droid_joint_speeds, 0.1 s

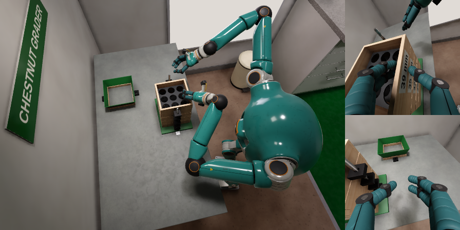R joints 64 125 -47 133 -117 30 -28, 509 -380 184, 76 6 -64, 8 -100 0, 24, tips 0 -21 145, 12 20 147, -12 20 147. L joints 100 19 -52 118 -143 91 -66, 434 -191 206, 55 -58 -60, -83 -33 -45, 24, tips 0 21 145, 12 -20 146, -12 -20 147. Torso joints 394. Base. Camera 490 422 1114, 2 -47 -88, -100 -5 0

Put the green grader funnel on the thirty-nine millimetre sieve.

[0.00, 0.00, 0.00, 0.00, 0.00, 0.01, 0.00, 0.81, 0.000, 0.000, 0.000, 0.000, 0.000, 0.000, 0.000, 0.000, 0.000, 0.18, 0.08, 0.23, 0.04, 0.27, 0.15, -0.03, 0.81, 0.000, 0.000, 0.000, 0.000, 0.000, 0.000, 0.000, 0.000, 0.000, 0.000, 0.000, 0.000, 0.00]
